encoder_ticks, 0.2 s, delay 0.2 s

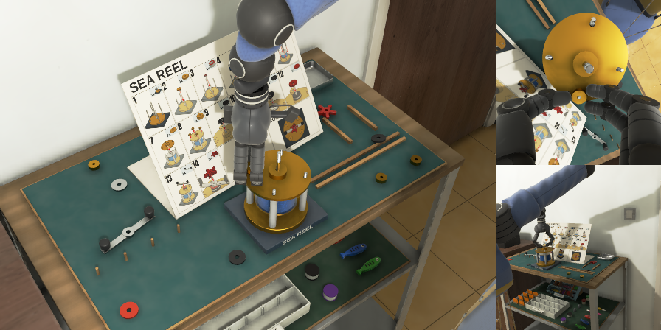R joints 117 21 -115 114 -66 16 49, 665 -16 136, 0 0 -100, -67 74 0, 22, tips 0 -23 159, 15 21 160, -15 21 160. Torso joints 674. Base. Camera 54 594 1039, 49 -49 -72, -70 -72 1
3377,2287,737,3351,1294,2233,2607,22,0,-23,159,15,21,160,-15,21,160,674,0,0,2048

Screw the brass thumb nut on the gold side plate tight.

3377,2287,737,3351,1294,2232,2609,11,0,-17,159,15,16,160,-15,16,160,674,0,0,2048
